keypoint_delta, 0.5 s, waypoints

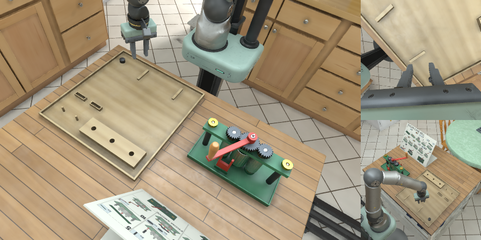R -88 587 712, 0 100 0, -89 0 -46, 35. Base. Camera 718, 8 81 58, 99 -10 0

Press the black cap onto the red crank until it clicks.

R413573591499500501499500501 B500500500
